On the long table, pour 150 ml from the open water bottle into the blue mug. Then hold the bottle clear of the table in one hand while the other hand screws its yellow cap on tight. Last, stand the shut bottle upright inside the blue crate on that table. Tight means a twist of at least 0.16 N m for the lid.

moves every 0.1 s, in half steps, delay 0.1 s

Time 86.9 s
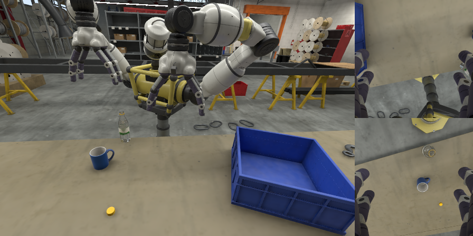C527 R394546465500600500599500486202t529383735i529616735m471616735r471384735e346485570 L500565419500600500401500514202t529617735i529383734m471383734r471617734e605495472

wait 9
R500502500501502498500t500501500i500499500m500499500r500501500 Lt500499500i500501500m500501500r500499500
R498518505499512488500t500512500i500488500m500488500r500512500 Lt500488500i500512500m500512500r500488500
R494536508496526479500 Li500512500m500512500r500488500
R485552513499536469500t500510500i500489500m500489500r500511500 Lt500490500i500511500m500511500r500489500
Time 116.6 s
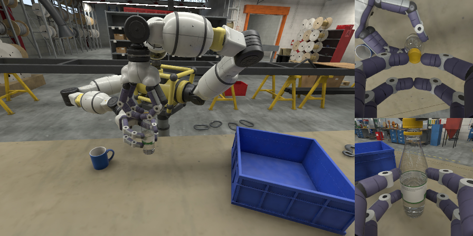C527 R466606417567518428427500432051t529461734i529538734m471539734r471459735e307600534 L465575409500600500597500477022t529525711i529477711m471488707r471512707e577505443

hold
Lt500497499i500505498
Lt500500501i500501500
Lt500502500i500498500m500498500r500502500
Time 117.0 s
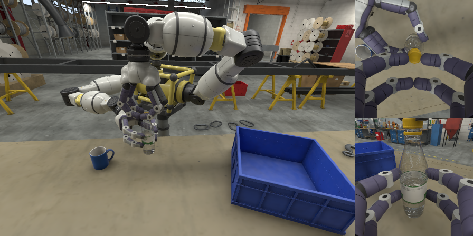C527 R466606417567518428427500432051t529461734i529538734m471539734r471459735e307599534 L465575409500600501597500477023t529525711i529477711m471488707r471512707e577505443

Lt500505500i500495500m500495500r500505500
Lt500511500i500489500m500484501r500516501
L500502500t500513502i500487500m500483502r500517502
Lt500504499i500493499m500486502r500514502
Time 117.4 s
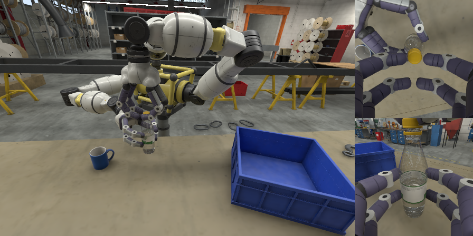C527 R466605417567518428427500432051t529461734i529538734m471539734r471459735e307599534 L465575409500600500597500477042t529536711i529468711m471475708r471525708e577505443

Lt500498499i500498500m500492502r500508502
Lt500495499i500502500
L500498500
L500504500
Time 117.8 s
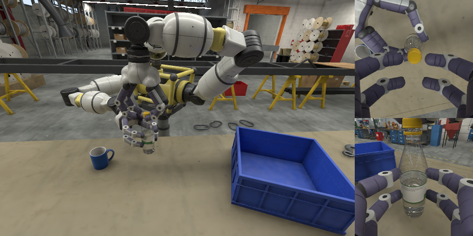C527 R466605417567518428427500432051t529461734i529538734m471539734r471459735e307599534 L465575409500600500597500477042t529534711i529466711m471468710r471532710e577505443

L502514501
L502518501
hold
L500502500
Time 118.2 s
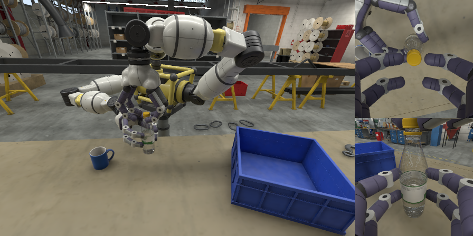C527 R466605417567518428427500432051t529461734i529538734m471539734r471459735e306600534 L465578409500600500597500477040t529533711i529467711m471468710r471532710e577505443

hold
hold
Lt500488500i500512500m500512500r500489500
Lr500488500
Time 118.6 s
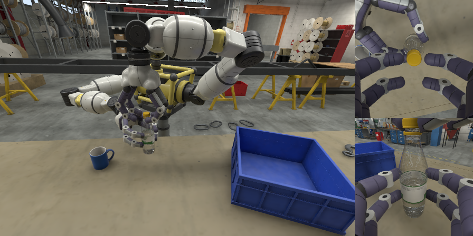C527 R466605417567518428427500432051t529461734i529538734m471539734r471459735e307600534 L465578409500600500597500477036t529531711i529469711m471469710r471531710e577505443

Lt500489500i500512500m500512500r500488500
Lt500504499i500500499m500505500r500495500
L500500500t500501497i500507496m500503498r500498498
Lt500494494i500516491m500510494r500490494
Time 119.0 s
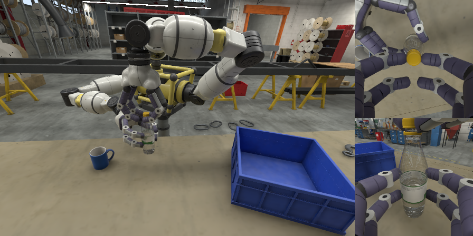C527 R466605417567517428427500432051t529461734i529538734m471539734r471459735e307600534 L465578409500600500597500477028t529527712i529473712m471480710r471520710e577505443

Lt500486492i500523488m500517489r500483489
Lt500485493i500523488m500517490r500482490
Lt500483493i500525488m500514494r500486494
hold
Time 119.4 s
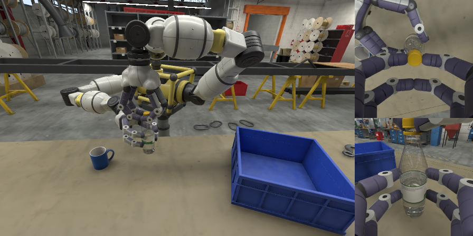C527 R466605417567518428427499432051t529461734i529538734m471539734r471459735e307599534 L465578409500600500597500477024t529526710i529476710m471490704r471511704e577505443

Lt500483492
Lt500485492i500524488m500511494r500490494
Lt500487494i500521490m500508496r500492496
Lt500489494i500519491m500505497r500495497
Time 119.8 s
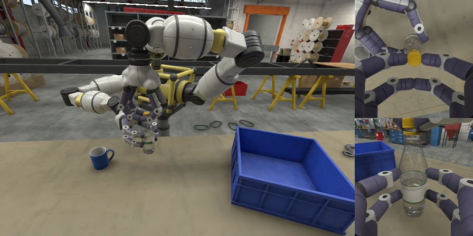C527 R466605417567518428427500432051t529461734i529538734m471539734r471459735e307599534 L465578409500600500597500477024t529526711i529476711m471490706r471510706e577505443

L500500500t500490495i500517492m500504498r500496498
Lt500491496i500516493m500502499r500498499
Lt500492496i500515493r500498499
Li500514493m500501499r500499499
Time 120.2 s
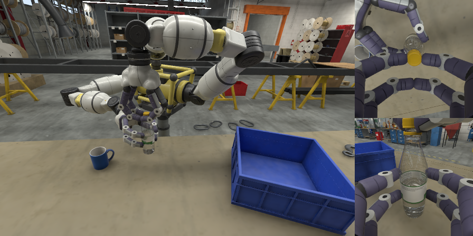C527 R466605417567518428427500432051t529461734i529538734m471539734r471459735e307599534 L465578409500600500597500477025t529526711i529476712m471489706r471511706e577505443

Li500514494
L497500501500508500500t500492496r500499500
R500498500499500497500 L495502502500524500500e499512488
L489502504500546500500i500514493r500498499
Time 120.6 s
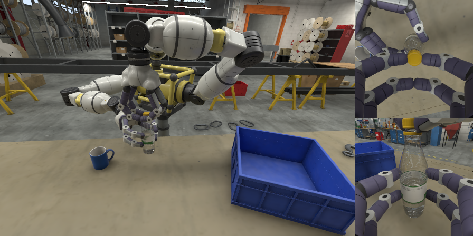C527 R466605417567518428426500432051t529461734i529538734m471539734r471459735e307599534 L465578409500600500596500473025t529526711i529476712m471489706r471512706e577505442

L486504507500564500500m500502499
R499498502 L483502514500580500500e489524475
L483502519500590500500t500491496i500515493m500503499r500497499e491530472
L484502521500598500500e492530473
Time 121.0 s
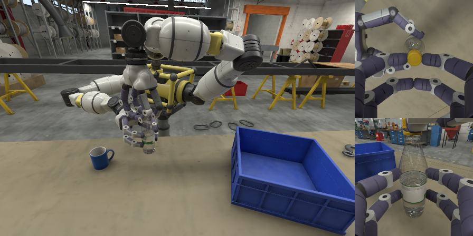C527 R466605417567517427426500432051t529461734i529538734m471539734r471459735e307600534 L461578411500600500572500430025t529526711i529476712m471489706r471512706e575509439

L488502523500600500500e493528475
L493502525500598500500e498528479
L497502527502598501500e500528480
L501502527502596501500e504530480
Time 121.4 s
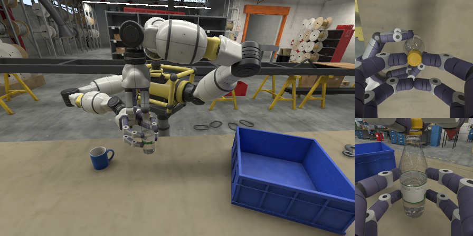C527 R466605417567517427426500432051t529461734i529538734m471539734r471459735e307601534 L459578416500600499506499400025t529526711i529476712m471489706r471511707e574515433

L508500526502596501500e506530481
L513502525501598498500e508532482
L516504523501600498500e510532483
L519502517503600499500e513534481
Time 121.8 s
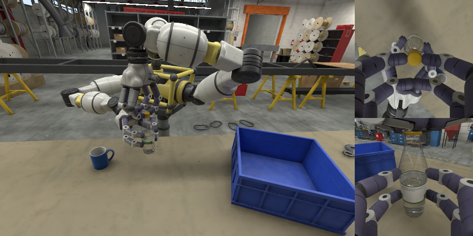C527 R466605417567517427426500432051t529461734i529538734m471539734r471459735e307601534 L461578421500600499438499422025t529526711i529476712m471489706r471511707e575521430

L522502514503598499500e514534482
L526502509503598499500e515534485
L525502507501596498500e515534487
L526502501501596498500e513536486
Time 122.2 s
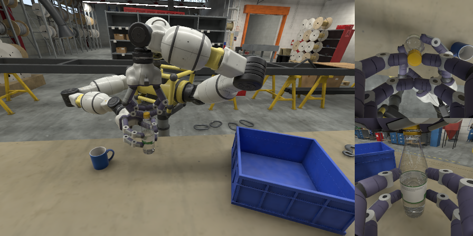C527 R466605417567517427426500432051t529461734i529538734m471539734r471459735e307601534 L466578424500600500401499484025t529526711i529476712m471489706r471511707e578528426

L526502496501596498500e513534486
L526502492501598498500e511534485
L523502488501594498500e506530487
L520502485501590498500e503530488
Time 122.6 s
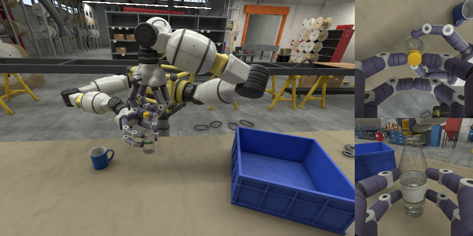C527 R466605417567517427426499432051t529461734i529538734m471539734r471459735e307601534 L472578423499600499421500561025t529526711i529476712m471489706r471511707e582537423

L515502480501590498500e501530487
L513502480501590498500e497526488
L507502479499586497500e494522489
L505502478499584497500e502498501
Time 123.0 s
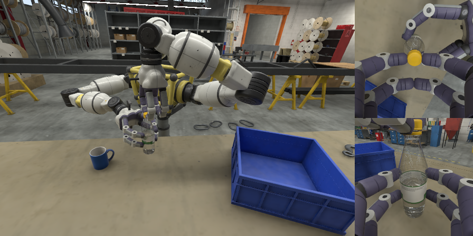C527 R466605417567517427426499432051t529461734i529538734m471539734r471459735e307601534 L474578419499600500469499595025t529526711i529476712m471489706r471511707e582542421

L501502478498576499500t500492496i500514493m500502499r500498499e510468517
L499500482498568499500e515454526
L498500486498556499500e512460523
L498500490498540499500e508470517
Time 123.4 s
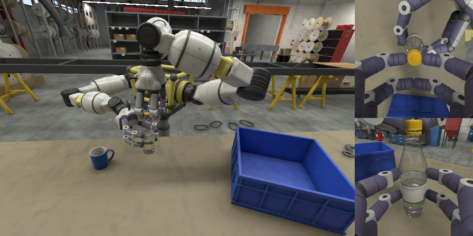C527 R466605417566517427426499433051t529461734i529538734m471539734r471459735e307601534 L474579415500600501522499597025t530526711i529476711m471489706r471511707e584539423

L498500495497522501500e506480511
L498500499497508501500
L500502500
hold
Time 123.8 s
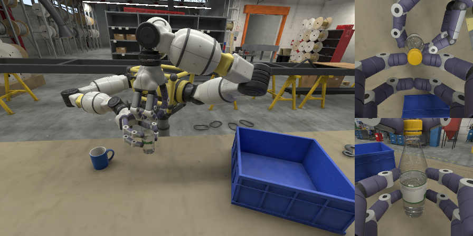C527 R466605417566517427426500433051t529461734i529538734m471539734r471459735e307601534 L474579413500600500536500593025t530526711i529476711m471489706r471511707e584534425

R500500500502498501500t500514496i500481494m500480494r500522494
R500498500t500505498i500493498m500492498r500508498
Rt500499500i500501500m500501500r500499500
Rt500497500i500503500m500503500r500497500
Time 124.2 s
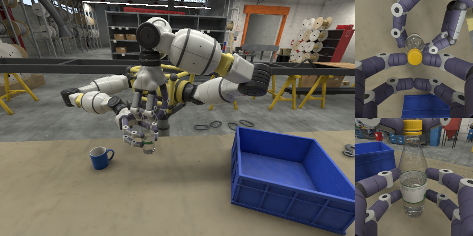C527 R466605417566518427426500433053t529460734i529538734m471540734r471458735e307600534 L474579413500600500535500594025t530526711i529476711m471489706r471511707e585534425

Rt500496500i500505500m500505500r500496500
Rt500485500i500517500m500516500r500486499
Rt500473500i500530500m500526500r500475499 Lt500493497i500511496m500499500r500501500
Rt500478500i500524500m500522500r500479499 Lt500495498i500507498m500496502r500504502
